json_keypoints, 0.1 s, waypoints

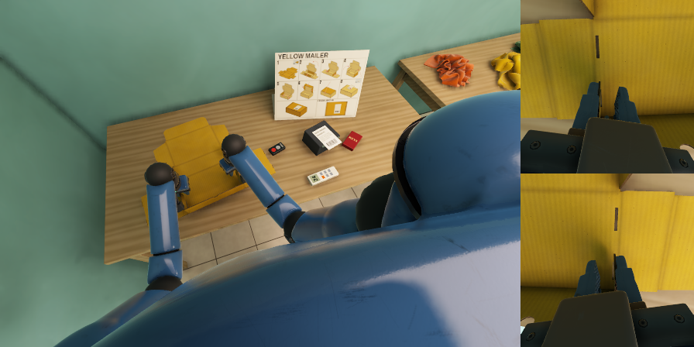R 523 -108 68, 19 4 -98, 24 -97 1, 24. L 518 108 68, 19 -3 -98, -18 -98 -1, 24. Base. Camera 90 -27 831, 43 -20 -88, -42 -91 0
{"right": {"points": [499.7, -113.2, 186.1, 517.7, -87.0, 68.3, 528.0, -129.6, 68.5]}, "left": {"points": [494.4, 111.9, 185.4, 513.8, 86.9, 67.6, 521.8, 130.0, 68.0]}, "base": [0.0, 0.0, 0.000]}

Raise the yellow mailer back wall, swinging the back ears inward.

{"right": {"points": [503.2, -119.1, 185.7, 525.1, -95.7, 68.0, 528.0, -139.4, 68.0]}, "left": {"points": [494.4, 118.5, 184.9, 517.9, 96.3, 67.3, 518.6, 140.2, 67.3]}, "base": [-0.4, -0.7, 0.000]}
